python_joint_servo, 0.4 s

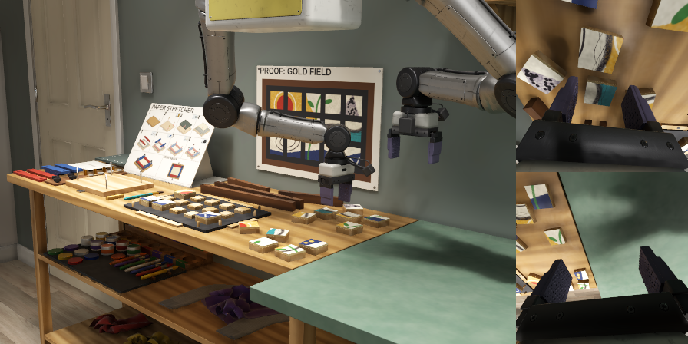R joints 22 44 -65 126 38 -93 70, 290 -171 218, 0 0 -100, 0 -100 0, 94. L joints 15 20 -60 90 23 -80 -40, 335 84 59, 0 0 -100, -100 10 0, 62. Torso joints 683. Base. Camera -960 -847 446, 71 68 -19, 69 -72 0
right.servo_j([0.383, 0.760, -1.137, 2.207, 0.655, -1.629, 1.224])
right.gripper.move(0.094)
left.servo_j([0.254, 0.349, -1.048, 1.563, 0.402, -1.405, -0.701])
left.gripper.move(0.062)
torso.move(0.683)
base.move(0.000, 0.000, 0.000)

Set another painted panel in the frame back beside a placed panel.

right.servo_j([0.382, 0.760, -1.137, 2.207, 0.655, -1.628, 1.224])
left.servo_j([0.345, 0.114, -1.086, 1.325, 0.365, -1.403, -0.690])
